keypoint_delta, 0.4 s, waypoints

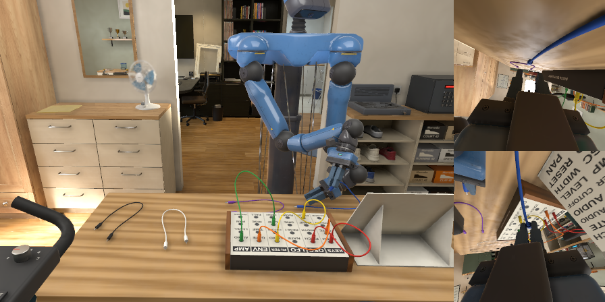R 396 492 979, -37 83 -42, 62 -12 -77, 10. L 353 625 1100, -87 50 -5, 6 0 -100, 29. Base. Camera 1469, 0 35 94, 100 -1 0

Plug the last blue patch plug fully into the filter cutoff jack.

R500500500506498493494501507 L478526497499499506501499506 B500500500
